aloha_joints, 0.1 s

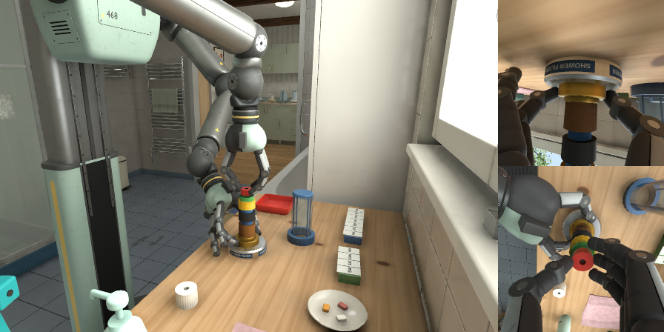R joints 78 21 -103 86 -72 -10 139, 516 -90 163, 0 0 -100, 96 27 0, 23, tips 0 -19 144, 23 17 146, 0 22 147, -23 16 145. L joints 43 12 -113 77 25 -46 -17, 511 -88 35, 70 -34 -62, 43 90 0, 52, tips 0 37 144, 23 -78 145, 0 -33 146, -23 -78 145. Torso joints 901. Base. Camera 773 -702 385, -36 90 -25, 93 38 0
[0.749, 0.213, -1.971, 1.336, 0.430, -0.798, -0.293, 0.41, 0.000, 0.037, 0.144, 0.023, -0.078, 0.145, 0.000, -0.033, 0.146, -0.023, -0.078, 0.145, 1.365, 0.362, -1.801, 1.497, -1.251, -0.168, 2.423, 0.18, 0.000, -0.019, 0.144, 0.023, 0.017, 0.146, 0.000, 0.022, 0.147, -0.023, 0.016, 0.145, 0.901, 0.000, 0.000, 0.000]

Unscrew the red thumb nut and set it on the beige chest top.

[0.746, 0.212, -1.970, 1.328, 0.425, -0.793, -0.290, 0.30, 0.000, 0.005, 0.134, 0.023, -0.078, 0.145, 0.000, 0.013, 0.126, -0.023, -0.078, 0.145, 1.416, 0.350, -1.883, 1.511, -1.191, -0.127, 2.017, 0.05, 0.000, 0.001, 0.134, 0.023, 0.009, 0.143, 0.000, 0.008, 0.142, -0.023, 0.008, 0.142, 0.901, 0.000, 0.000, 0.000]
